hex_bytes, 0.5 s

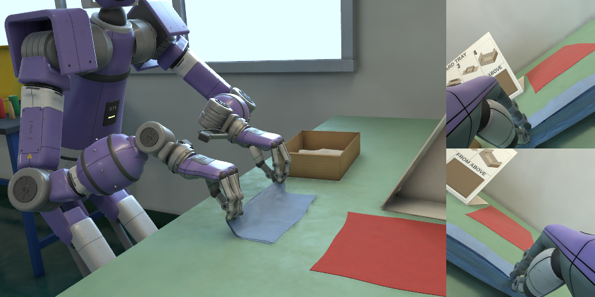R -5 381 908, 33 92 -20, 79 -39 -48, 0, tips 14 39 124, 22 50 125, 2 48 125, -13 47 122. L 101 380 1085, 33 92 -20, -79 39 47, 0, tips 15 -38 125, 22 -50 126, 4 -49 125, -13 -47 122. Base. Camera 1228, -2 27 96, 100 8 0

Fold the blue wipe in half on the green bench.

7FD62E83B6BF8007FDFFF8008008008008008008008008008008008008009D483E945812801FFF800800800800800800800800800800800800800800800
